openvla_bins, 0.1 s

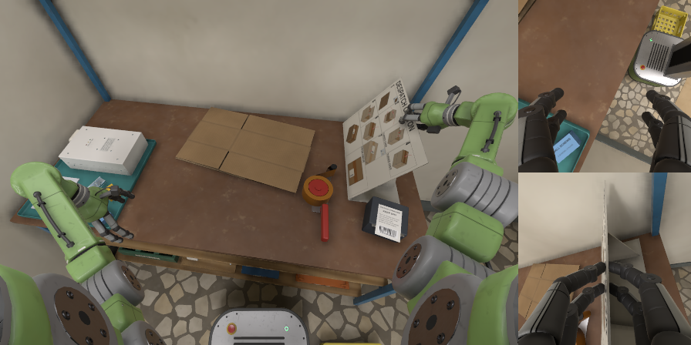R 504 -187 814, -22 -18 96, 90 35 27, 0, tips 18 -4 145, 18 11 146, -18 9 147, -18 -6 146. L -412 137 736, 30 48 83, 27 79 -55, 120, tips 18 68 147, 18 -67 147, -18 -67 147, -18 67 147. Base. Head 0 55. Camera 813, 0 -57 -82

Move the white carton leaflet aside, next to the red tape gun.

128 128 128 128 128 128 4 128 127 128 128 129 128 128 128 128 128 127 128 128 128 128 128 128 128 243 128 128 128 128 128 128 128 128 128 128 128 128 128 128 128 128 128
